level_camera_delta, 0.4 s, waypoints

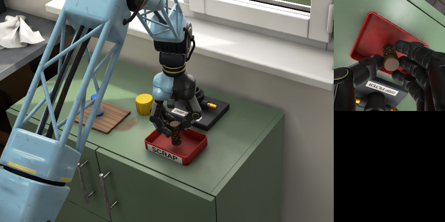R -63 929 1172, -6 100 0, -99 -6 16, 24, tips 0 -21 175, 30 16 177, 0 26 179, -30 16 176. Camera 1815, -6 60 80, 100 9 0

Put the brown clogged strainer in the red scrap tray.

R500515500500500500485t500507498i500501500m500489497r500500500
